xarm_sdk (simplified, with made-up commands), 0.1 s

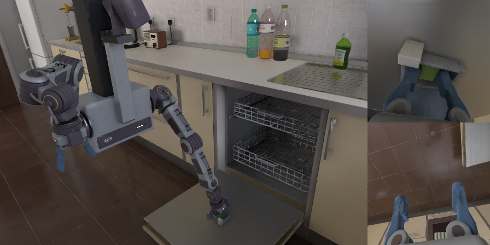R 349 -301 928, 0 0 -100, 0 100 0, 72. L 316 321 263, 0 24 -97, -100 -1 0, 25. Base. Camera 1025 -491 1316, -68 59 -43, 68 73 -7
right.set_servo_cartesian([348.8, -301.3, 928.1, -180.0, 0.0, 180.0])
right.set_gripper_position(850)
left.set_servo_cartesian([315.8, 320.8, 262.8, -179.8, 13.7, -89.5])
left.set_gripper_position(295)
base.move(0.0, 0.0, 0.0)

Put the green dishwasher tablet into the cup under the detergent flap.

right.set_servo_cartesian([348.7, -301.4, 928.1, -180.0, 0.0, 180.0])
left.set_servo_cartesian([315.1, 320.8, 262.8, -179.8, 13.7, -89.5])
left.set_gripper_position(472)
base.move(-0.1, 0.1, 0.0)
